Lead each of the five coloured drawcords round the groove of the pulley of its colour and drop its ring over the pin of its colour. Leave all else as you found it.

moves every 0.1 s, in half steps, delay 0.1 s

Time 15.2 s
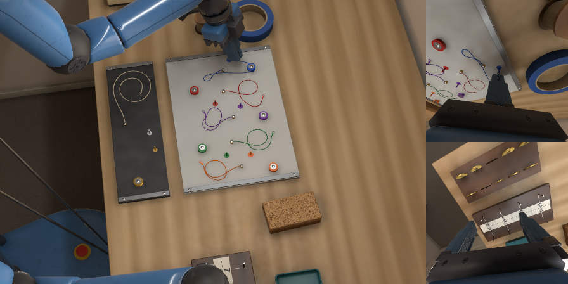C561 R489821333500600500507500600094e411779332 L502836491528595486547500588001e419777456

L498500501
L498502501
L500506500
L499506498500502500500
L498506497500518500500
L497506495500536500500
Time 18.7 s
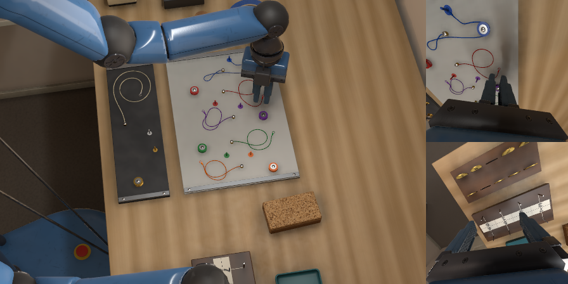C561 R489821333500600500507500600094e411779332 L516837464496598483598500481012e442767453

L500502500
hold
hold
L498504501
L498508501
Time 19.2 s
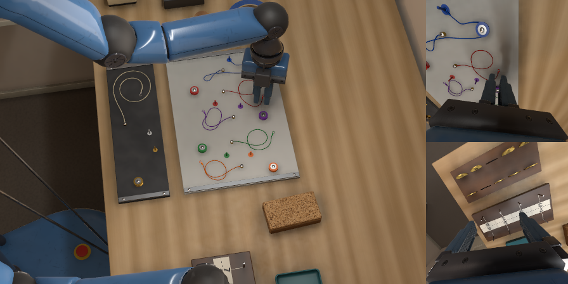C561 R489821333500600500507500600094e411779332 L517838464497598483598500482012e443767453

L500510500
L500508500
L500506500
L500504500
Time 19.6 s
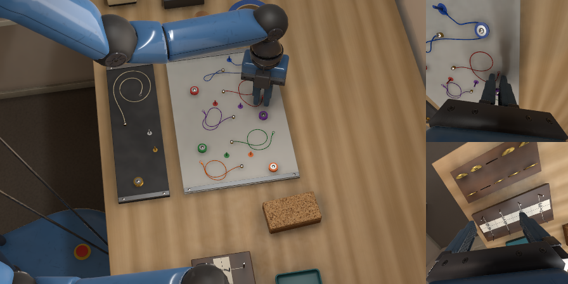C561 R489821333500600500507500600094e411779332 L516840464497598483598500482012e443767453

L500502500
hold
L500502500500502500487
hold
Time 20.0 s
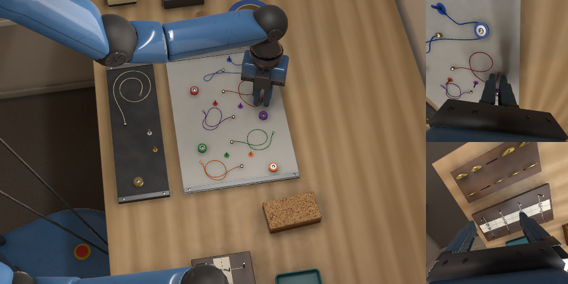C561 R489821333500600500507500600094e411779332 L517840464497598483598500482013e443767453

hold
hold
hold
hold
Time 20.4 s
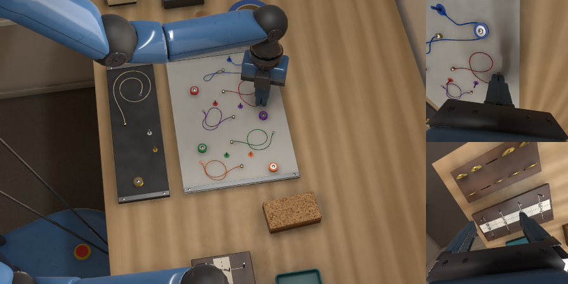C561 R489821333500600500507500600094e411779332 L517840464497598483598500481002e443767453

hold
L500496500
L500490500
L500484500
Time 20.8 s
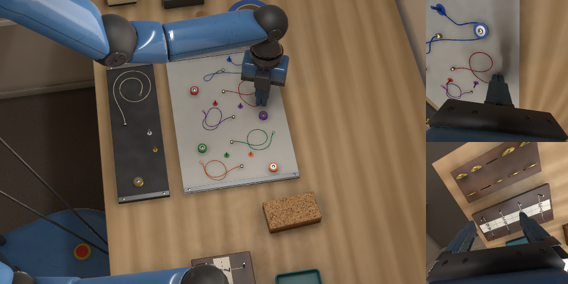C561 R489821333500600500507500600094e411779332 L517840464497598483598500481001e443767453

L497482500
L497486500
L500492500
hold
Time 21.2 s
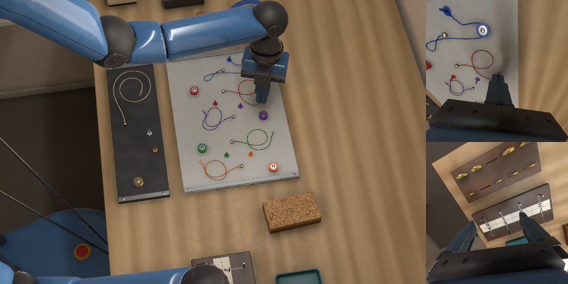C561 R489821333500600500507500600094e411779332 L516837464497598483598500481001e442767453

hold
L500498500
hold
L497496500500502500500
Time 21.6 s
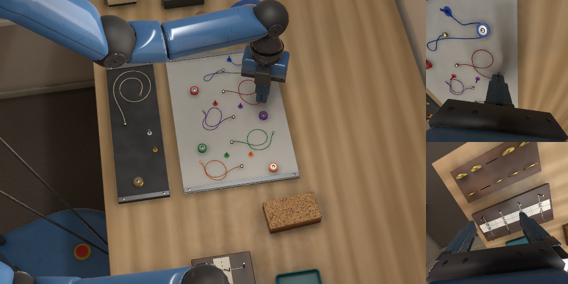C561 R489821333500600500507500600094e411779332 L517837464497598483598500481001e442767453

L492486499500514500500
L485472496500528500500
L469458495500540500500
L453452496500548500500
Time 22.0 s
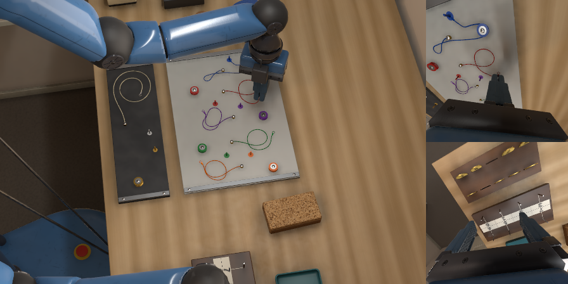C561 R489821333500600500507500600094e411779332 L515833464495598483595500470001e441768453

L443460509501552502500
L438476526501554502500
L433498544501554502500
L431518555498548501500
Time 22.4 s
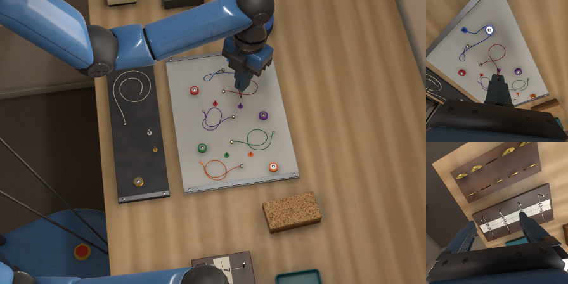C561 R489821333500600500507500600094e411779332 L503825466489599487577500437001e433772451

L428536553498528501500
L423548544500506500500
L424550531503492500500
L430544522503488500500
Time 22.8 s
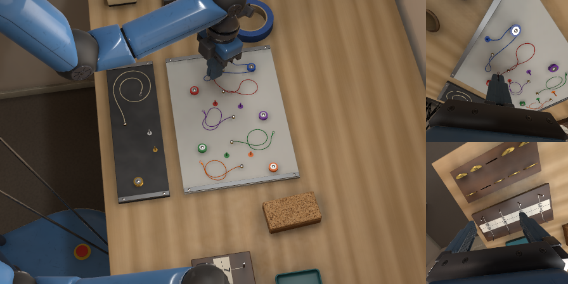C561 R489821333500600500507500600094e411779332 L488832477486598489562499421001e422777452

L439528506500492500500
L448512488500496500500
L459504470501502502500
L470502457501508502500
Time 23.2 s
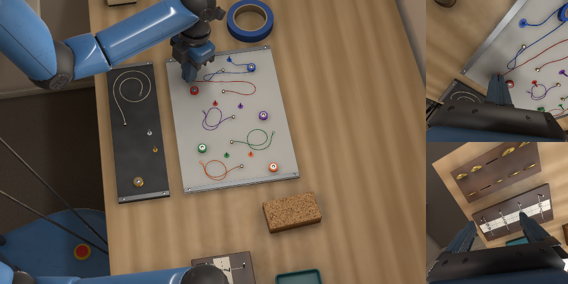C561 R489821333500600500507500600094e411779332 L474839479487599488566500425001e411780448

L487500450500512500500
L503500449499516498500
L521500453498516501500
L537498462498516501500
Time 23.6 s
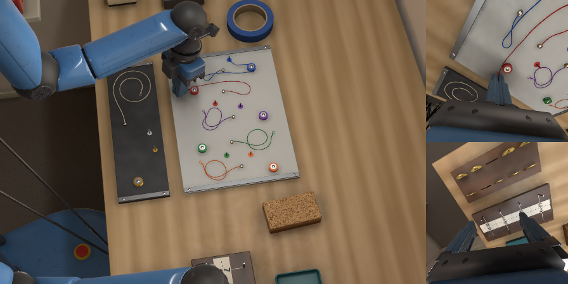C561 R489821333500600500507500600094e411779332 L470839469486599490559500420001e405781444

L546490475500512500500
L547482487499508498500
L543482492499506498500
L537486494500506500500
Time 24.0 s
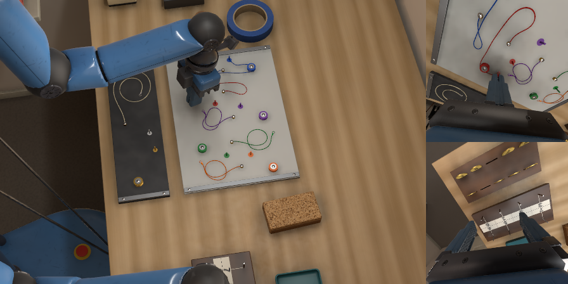C561 R489821333500600500507500600094e411779332 L480837463485599491552500414001e412780445

L525494494500504500500
L517498496
L509500499
L506500501
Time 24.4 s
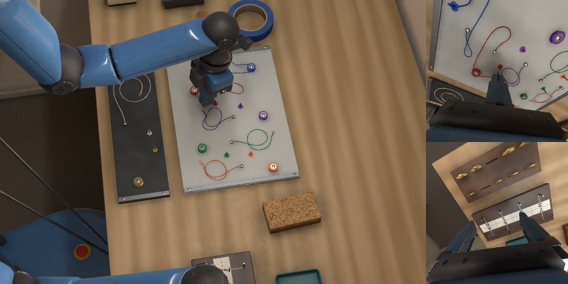C561 R489821333500600500507500600094e411779332 L486835461485598492549500413001e417779446

L503502500500502500500
hold
L499502498
L499502498
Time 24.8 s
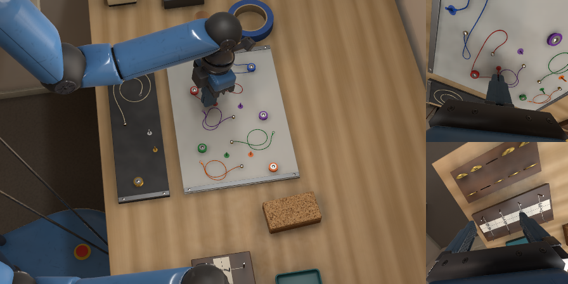C561 R489821333500600500507500600094e411779332 L487836461485599492548500413001e418778446

hold
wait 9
L498502501
L500502503
L500504503
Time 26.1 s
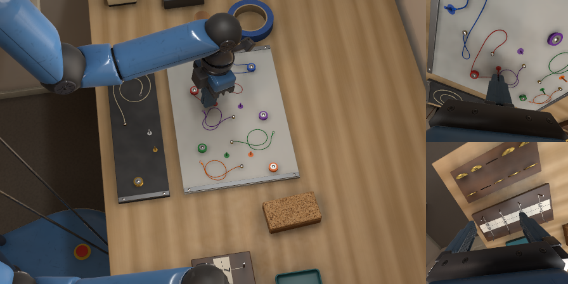C561 R489821333500600500507500600094e411779332 L486836461485599492548500413001e418778446

L500506500500498500500
L500508497500490500500
L500510497500480500500
L502510499500474500500
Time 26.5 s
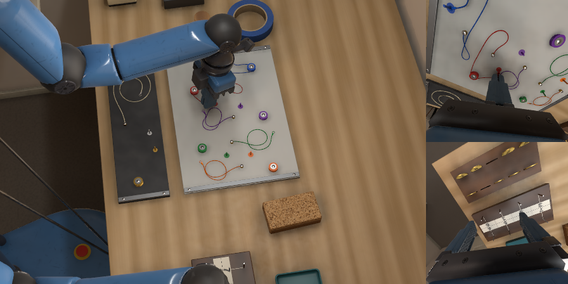C561 R489821333500600500507500600094e411779332 L486837461485598491551500414001e418778446

L503508498500476500500
L500506497500482500500
L499502498500488500500
L500500500
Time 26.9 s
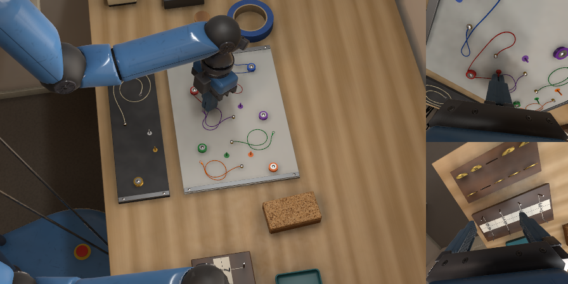C561 R489821333500600500507500600094e411779332 L487839461487598489565500424001e418778446

L500500500500498500500
hold
hold
hold
L500498500500500500511
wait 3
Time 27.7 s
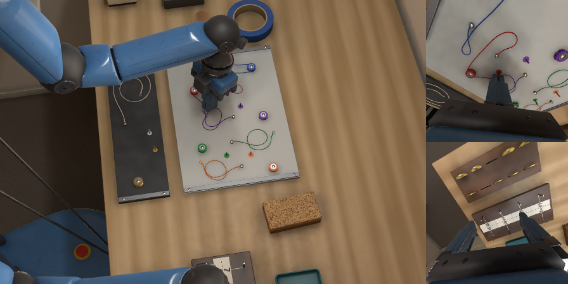C561 R489821333500600500507500600094e411779332 L487839461487598488567500426001e418778446

hold
hold
hold
hold
L500484500
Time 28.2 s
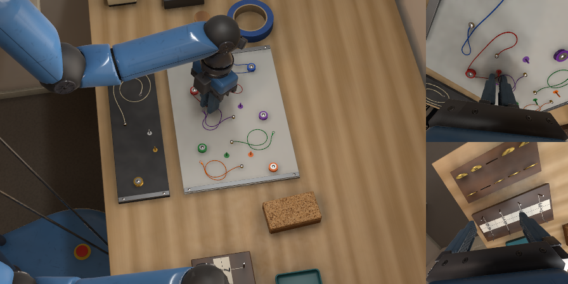C561 R489821333500600500507500600094e411779332 L487839461487598488567500426012e418778446

L500470500500496500500
L498470497500478500500
L495476493500458500500
L496482491500436500500
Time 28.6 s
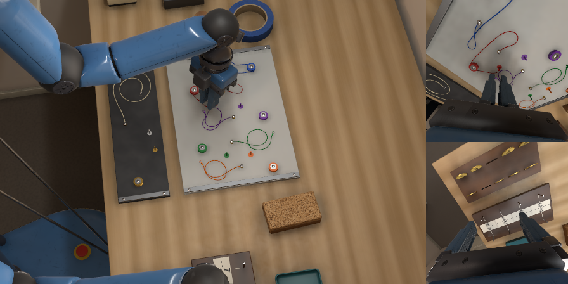C561 R489821333500600500507500600094e411779332 L487834460489599487575500434012e417779446

L494488487500416500500
L491496487500408500500
L491500487500408500500
L491506491500408500500
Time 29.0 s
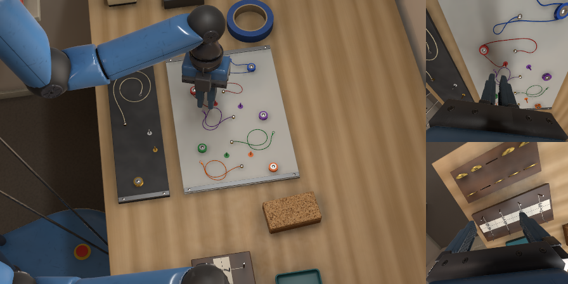C561 R489821333500600500507500600094e411779332 L485832458498599483600500491012e411780445

L497512495499412498500
L499516498499430498500
L501516502500452500500
L501518502500476500500
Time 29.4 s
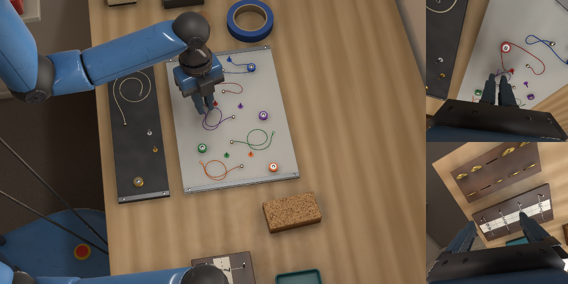C561 R489821333500600500507500600094e411779332 L484835457509598485588500547012e404781442

L502516499500492500500
L500510500
L500506500
hold
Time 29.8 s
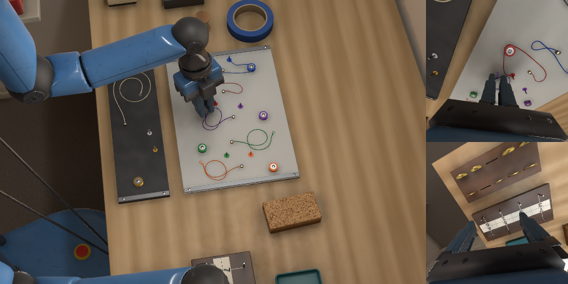C561 R489821333500600500507500600094e411779332 L485838457510599486584500554012e403781442

hold
hold
L500504500496500498500
L500508497493500497500
L499508498495500496500
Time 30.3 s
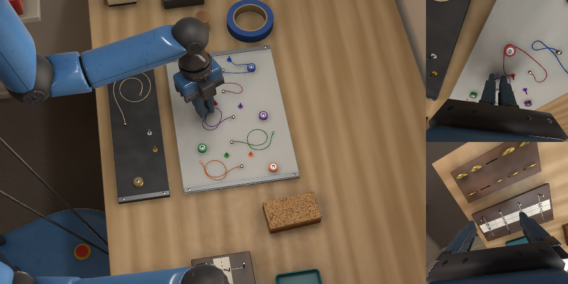C561 R489821333500600500507500600094e411779332 L485838457510598484585500553012e403781442

L499506498496500498500
L499504498497500500500
L502504499499500498500
hold
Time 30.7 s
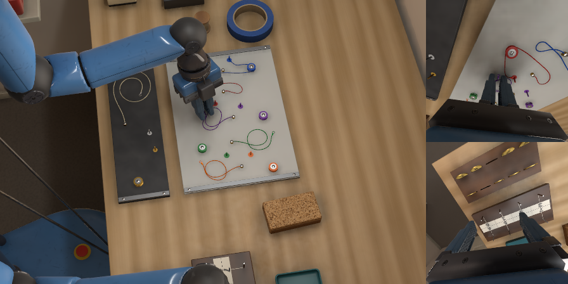C561 R489821333500600500507500600094e411779332 L485840456512598481584500554012e402781442

L502502496
L504500495
L504500492
L504502495
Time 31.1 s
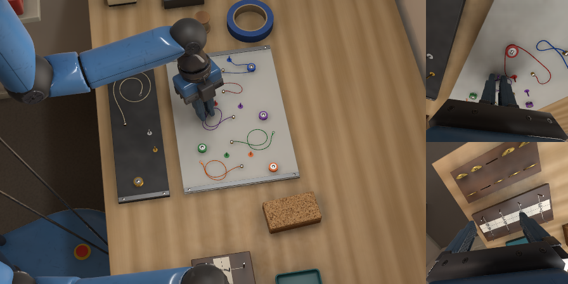C561 R489821333500600500507500600094e411779332 L485840456512597481584500554012e402781442

L503502498
hold
hold
L502502499500500500487
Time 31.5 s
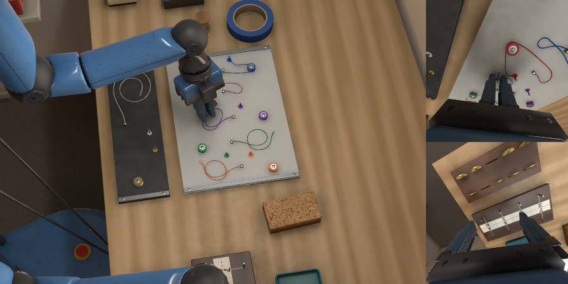C561 R489821333500600500507500600094e411779332 L486840455512598481585500553013e403781442

hold
hold
hold
hold
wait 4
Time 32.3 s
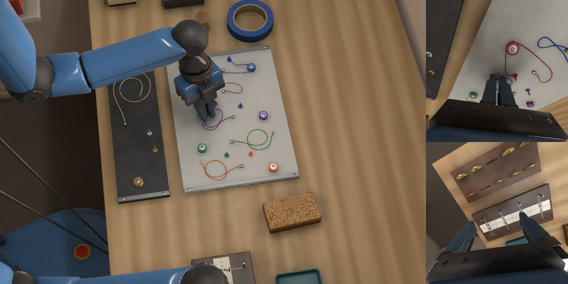C561 R489821333500600500507500600094e411779332 L486840455512598481585500553003e403781442

hold
hold
L500496500
L500490500
L500484500
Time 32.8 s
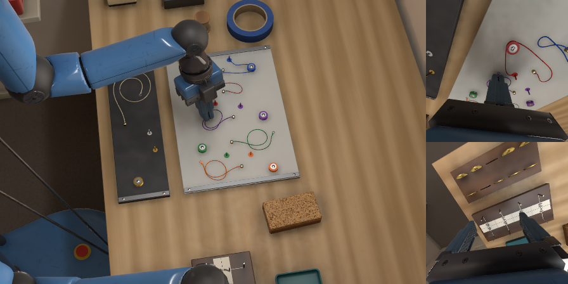C561 R489821333500600500507500600094e411779332 L486840455512598481585500553001e403781442

L500482500
L500486500
L500492500
L500496500
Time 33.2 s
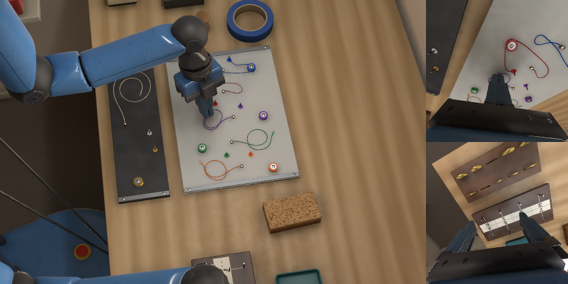C561 R489821333500600500507500600094e411779332 L486837455512598481585500553001e403781442

hold
hold
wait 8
L504484499500498500500
L513466498500496500500
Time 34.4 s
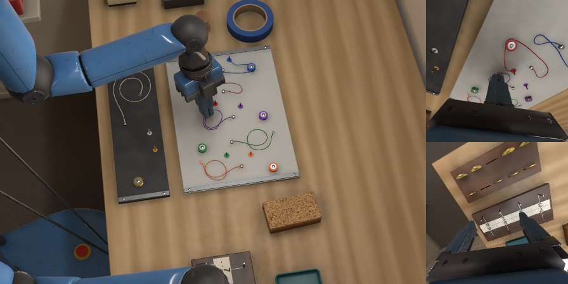C561 R489821333500600500507500600094e411779332 L486836455512598481584500554001e403781442

L531450493500494500500
L548446488498490501500
L560464485498488501500
L568490482500486500500
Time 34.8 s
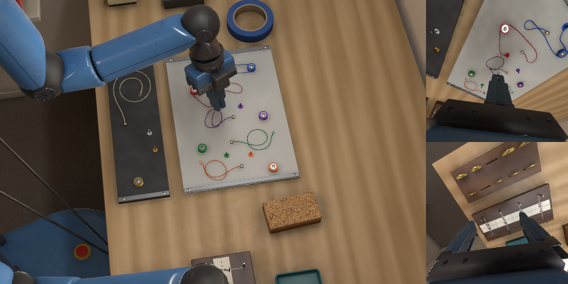C561 R489821333500600500507500600094e411779332 L494826453513597482581500559001e408780443

L575520479500486500500
L580542475499486498500
L576554476500486497500
L566554483500486497500
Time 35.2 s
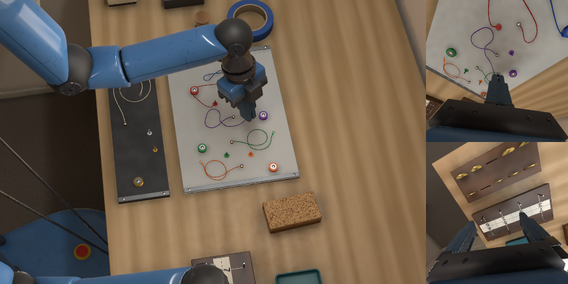C561 R489821333500600500507500600094e411779332 L511832448514598483574501567001e422777445

L558538499499486498500
L549518514500486500500
L539506531502486499500
L527500545502488499500
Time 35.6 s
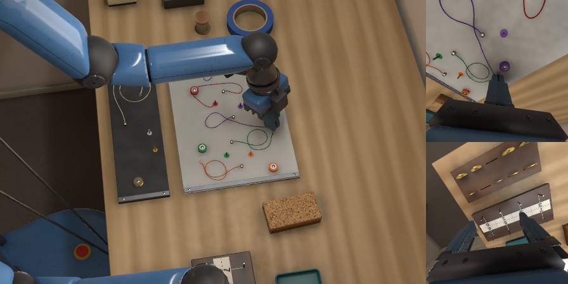C561 R489821333500600500507500600094e411779332 L523839449516598485567501574001e434773446

L510500552500488500500
L494500553500486500500
L475498547500486500500
L459496536502486499500
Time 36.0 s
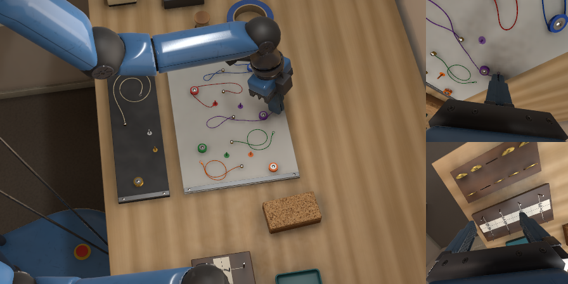C561 R489821333500600500507500600094e411779332 L524839460518597486559500581001e437771449

L451490517502486499500
L450484501500488500500
L456484489500492500500
L463488482500494500500
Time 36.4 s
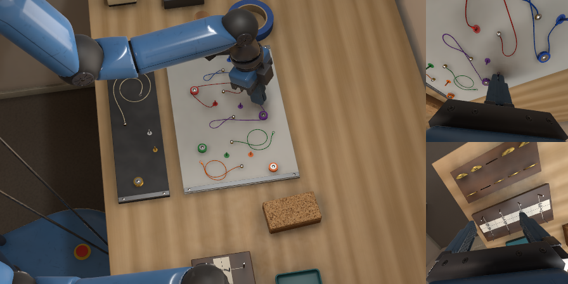C561 R489821333500600500507500600094e411779332 L514836463520597489551500586001e427775448

L474494484
L485500489
L493502493
L495502496
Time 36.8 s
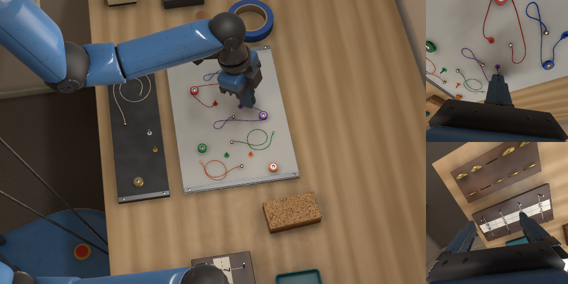C561 R489821333500600500507500600094e411779332 L509835460520597489549500587001e420778446

hold
L499502498
hold
L500502500
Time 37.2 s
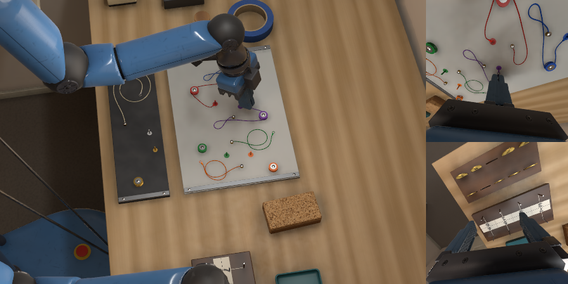C561 R489821333500600500507500600094e411779332 L508836459520597489549500587001e419778446

hold
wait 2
L500500500
L500502500
L500504500
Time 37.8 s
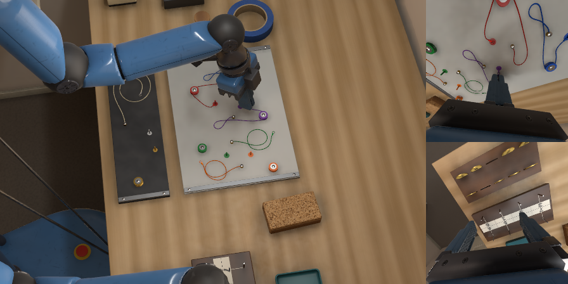C561 R489821333500600500507500600094e411779332 L508836459520597489549500587001e419778446

L500506500498504501500
L499508498500518500500
L498508497500536500500
L497508495500546500500
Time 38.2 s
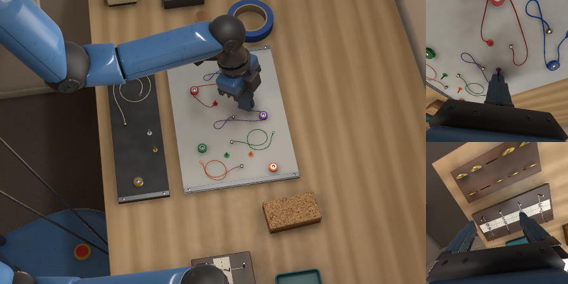C561 R489821333500600500507500600094e411779332 L508838459518597487558500582001e420778446

L495508493500546500500
L495506496500534500500
L497502500500522500500
hold
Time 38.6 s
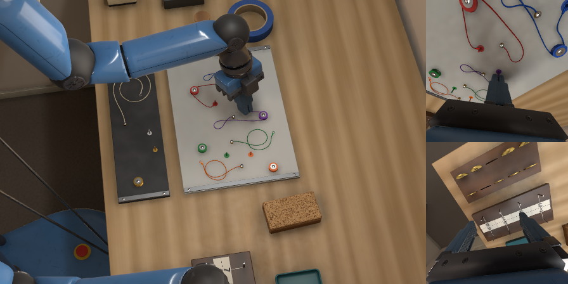C561 R489821333500600500507500600094e411779332 L507839458513597482579500561001e422777447

hold
hold
L500500500500500500511
hold
hold
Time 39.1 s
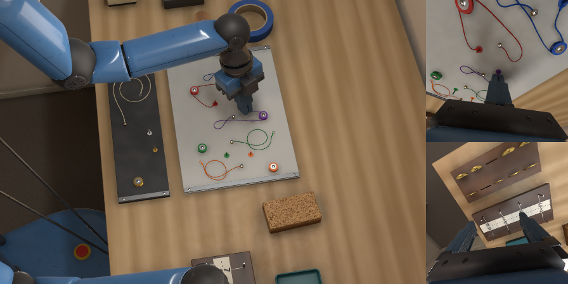C561 R489821333500600500507500600094e411779332 L507839458513597482580500559001e423777448

hold
hold
hold
L499484498
L498468497
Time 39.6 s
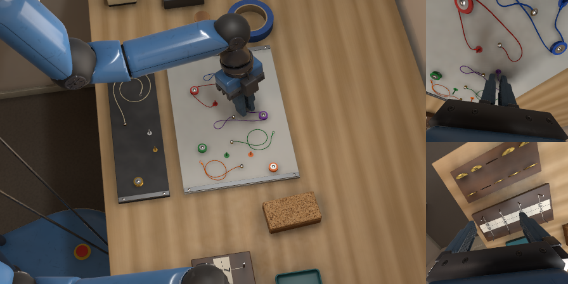C561 R489821333500600500507500600094e411779332 L507839458513597482581500559012e423777448

L490466485500504500500
L477472467501506502500
L460482443503510500500
L446492423503512500500
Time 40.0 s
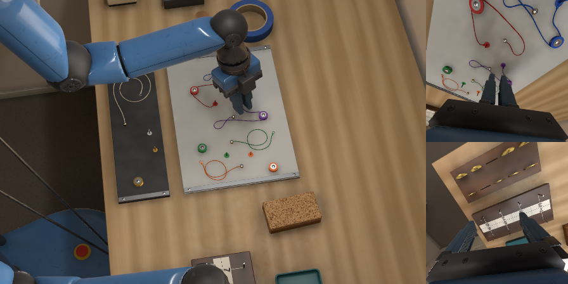C561 R489821333500600500507500600094e411779332 L505833455512598482582500558012e420778446

L439498413502514503500
L440500410502514503500
L443504415501512502500
L448508426501512502500
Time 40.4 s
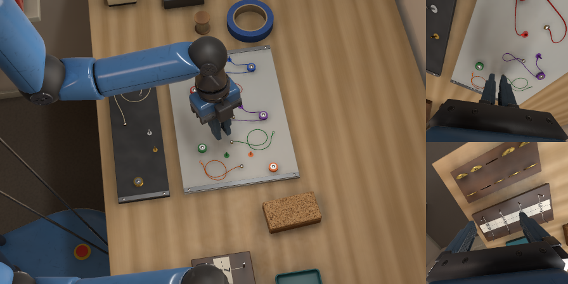C561 R489821333500600500507500600094e411779332 L492832437509598484587500549012e407781441

L464516449501510502500
L480524472501506502500
L492524489498504501500
L498518497
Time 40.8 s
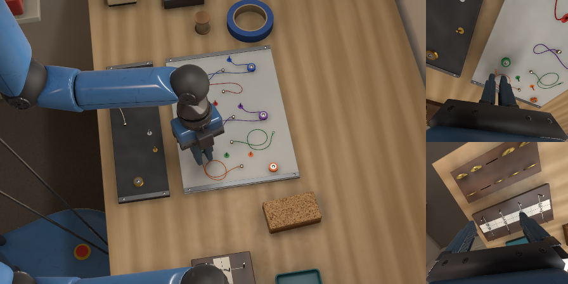C561 R489821333500600500507500600094e411779332 L484835425508599485590500543012e400781440

L500510500
L500506500
L500502500
hold
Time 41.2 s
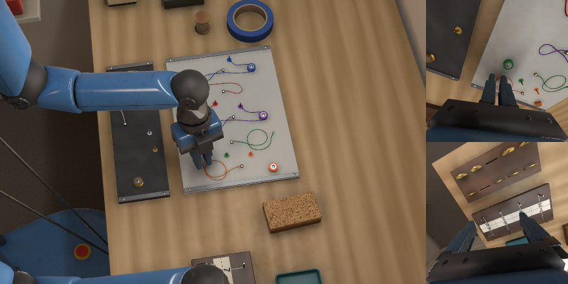C561 R489821333500600500507500600094e411779332 L484838425507598484591500542012e400781440

hold
L501504502500490500500
L501508502500480500500
L498510501500482500500
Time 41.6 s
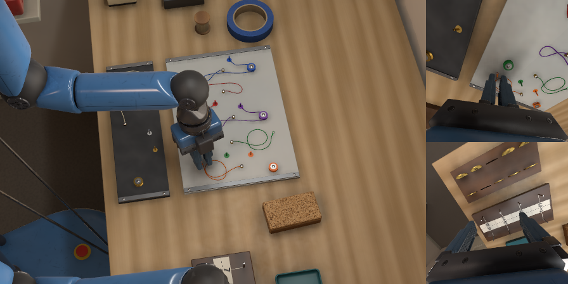C561 R489821333500600500507500600094e411779332 L484839425508598484588500547012e400781440

L498510501500486500500
L498508501500490500500
L500504500
L502500499
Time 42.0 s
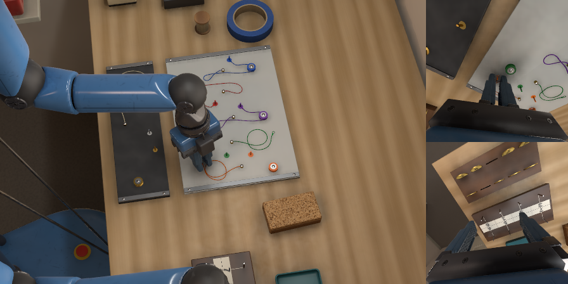C561 R489821333500600500507500600094e411779332 L484840425509598485584501555012e399781440

L503500498
L505500494
L504500492
L504500492
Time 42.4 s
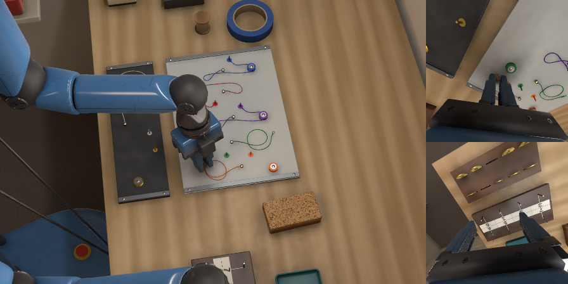C561 R489821333500600500507500600094e411779332 L484840424509598485583500555012e399781440

L505500494
L504502495
hold
L500502497500500500500
